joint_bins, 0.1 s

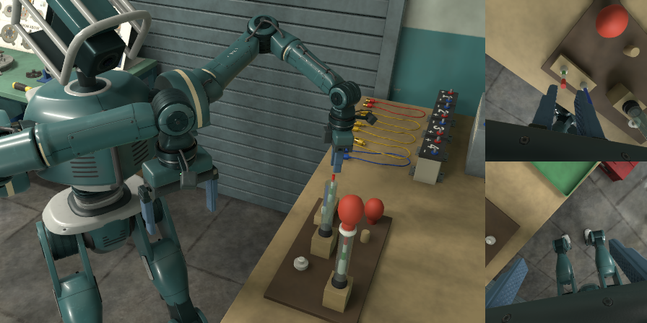R joints 118 8 -90 81 -63 98 -104, 415 32 340, 0 0 -100, 0 -100 0, 110. L joints 41 119 -58 107 108 -72 51, 251 567 168, 0 -1 -100, 86 -51 1, 24. Torso joints 380. Base. Camera 1049 -241 900, -71 45 -55, 53 85 0

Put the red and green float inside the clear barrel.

128 128 128 128 128 128 128 255 128 128 128 128 128 128 128 56 128 128 128 128
